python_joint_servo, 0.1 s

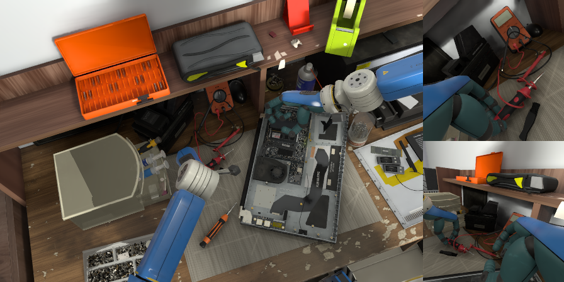R joints 91 66 -108 110 15 -4 127, 570 -50 118, -9 62 -78, 94 31 14, 10, tips 17 29 107, 18 65 108, 6 44 74. L joints 42 51 -46 105 37 -70 58, 607 167 23, 0 -7 -100, -100 -1 0, 10, tips 16 -33 124, 21 -59 125, 3 -58 126. Torso joints 506. Camera 169 279 990, 45 -17 -87, -48 -88 -7
right.servo_j([1.582, 1.144, -1.889, 1.923, 0.268, -0.074, 2.219])
right.gripper.move(0.010)
right.move_thumb(0.017, 0.029, 0.107)
right.move_index(0.018, 0.065, 0.108)
right.move_middle(0.006, 0.044, 0.074)
left.servo_j([0.728, 0.888, -0.811, 1.841, 0.642, -1.228, 1.016])
left.gripper.move(0.010)
left.move_thumb(0.016, -0.033, 0.124)
left.move_index(0.021, -0.059, 0.125)
left.move_middle(0.003, -0.058, 0.126)
torso.move(0.506)

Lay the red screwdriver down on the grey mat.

right.servo_j([1.583, 1.158, -1.891, 1.927, 0.272, -0.050, 2.220])
right.gripper.move(0.011)
right.move_middle(0.006, 0.043, 0.073)
left.servo_j([0.729, 0.887, -0.812, 1.840, 0.642, -1.228, 1.015])
left.gripper.move(0.000)
left.move_thumb(0.018, -0.055, 0.116)
left.move_index(0.020, -0.044, 0.119)
left.move_middle(0.004, -0.050, 0.122)
